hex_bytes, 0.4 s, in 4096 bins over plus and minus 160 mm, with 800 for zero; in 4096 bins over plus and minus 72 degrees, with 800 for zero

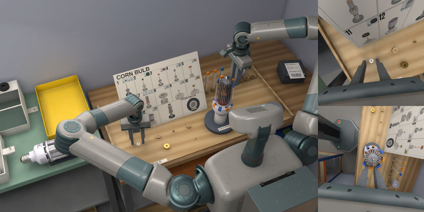R 305 1186 1166, 0 100 0, -37 0 93, 20. L -132 1431 1025, 0 100 0, 99 0 11, 37. Base. Camera 1468, -2 76 65, 100 2 0

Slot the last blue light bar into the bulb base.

7917FF6EF7FC7FB7F2D97800800800800800800B57800800800
